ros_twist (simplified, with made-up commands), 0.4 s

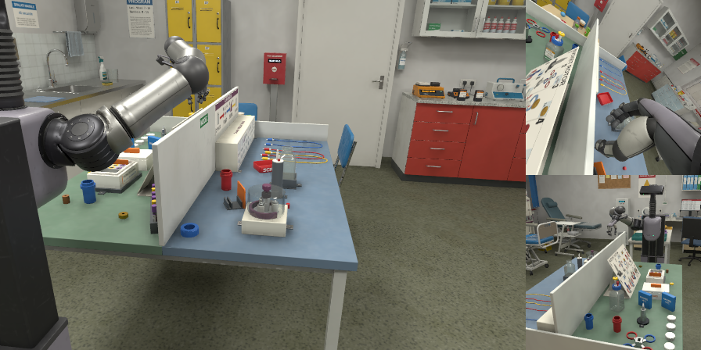R 606 -244 355, 6 10 -99, 81 -58 -1, 31, tips 12 18 105, 20 61 106, 5 61 105, -8 34 55. Base. Camera -662 -598 560, 94 8 -34, 10 -99 3

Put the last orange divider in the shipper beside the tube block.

twist: {linear: {x: -0.067, y: -0.161, z: -0.108}, angular: {x: -0.05, y: 0.04, z: -0.32}}
gripper: {position: 0.032}
thumb: {thumb_x: 0.000, thumb_y: 0.000, thumb_z: 0.000}
index: {index_x: 0.000, index_y: 0.000, index_z: 0.000}
middle: {middle_x: 0.000, middle_y: 0.000, middle_z: 0.000}
ring: {ring_x: 0.000, ring_y: 0.000, ring_z: 0.000}
cmd_vel: {linear: {x: 0.000, y: 0.000}, angular: {z: 0.000}}
